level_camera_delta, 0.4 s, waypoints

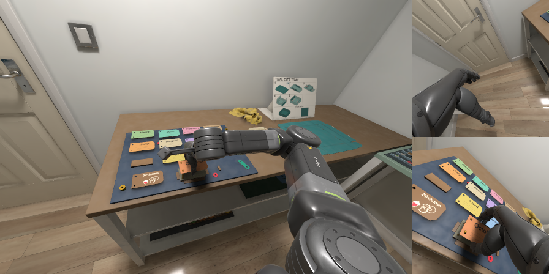R -14 404 343, 1 100 2, -30 -2 95, 53, tips 15 13 124, 24 81 125, 6 81 126, -10 43 56, -22 42 51. L -555 183 -104, 0 100 0, 61 0 -80, 96, tips 15 12 123, 21 -106 124, 4 -106 125, -13 -107 122, -28 -104 102. Base. Head -38 30. Camera 471, 6 61 79, 99 -10 0

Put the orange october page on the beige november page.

R500504500500500500485t501518498i499490499m499491497r500499500l501499501 L500500500500500500500 B500500500
